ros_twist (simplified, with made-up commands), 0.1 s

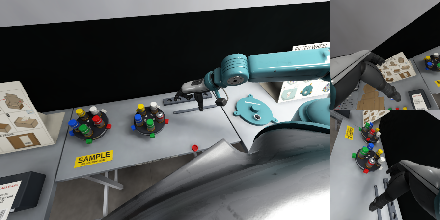R 346 -298 168, 0 0 -100, 86 51 0, 71, tips 15 -12 123, 16 105 124, 6 44 77. L 446 351 529, 0 0 -100, -100 0 0, 96, tips 15 12 123, 21 -106 124, 4 -106 125. Base. Head -31 54. Camera 104 -38 590, 51 -31 -81, -52 -85 0

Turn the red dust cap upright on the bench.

right_twist: {linear: {x: 0.007, y: -0.006, z: -0.010}, angular: {x: 0.00, y: 0.00, z: 0.00}}
right_gripper: {position: 0.063}
right_thumb: {thumb_x: 0.000, thumb_y: 0.085, thumb_z: 0.006}
right_index: {index_x: -0.009, index_y: -0.104, index_z: 0.022}
right_middle: {middle_x: 0.000, middle_y: 0.000, middle_z: 0.000}
left_twist: {linear: {x: 0.000, y: 0.000, z: 0.000}, angular: {x: 0.00, y: 0.00, z: 0.00}}
left_gripper: {position: 0.096}
left_thumb: {thumb_x: 0.000, thumb_y: 0.000, thumb_z: 0.000}
left_index: {index_x: 0.000, index_y: 0.000, index_z: 0.000}
left_middle: {middle_x: 0.000, middle_y: 0.000, middle_z: 0.000}
cmd_vel: {linear: {x: 0.000, y: 0.000}, angular: {z: 0.00}}
head: {pan: 0.00, tilt: 0.00}
